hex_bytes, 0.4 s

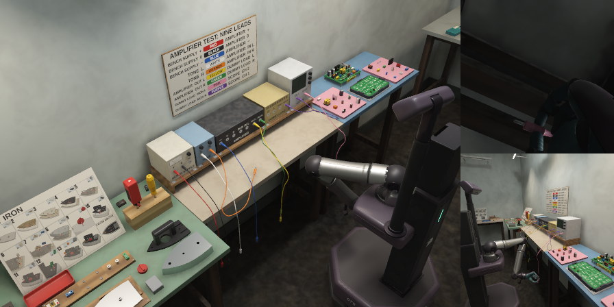R 482 1657 1656, 28 23 93, -95 -6 30, 0, tips 18 35 106, 19 56 108, 7 44 63, -10 42 57, -22 41 51. Base. Camera 2113, -4 65 76, 100 6 0

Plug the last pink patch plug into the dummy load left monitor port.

4F47DF60AA31888AA3FFF8008008008008008008008008008028187F2800800800800800800
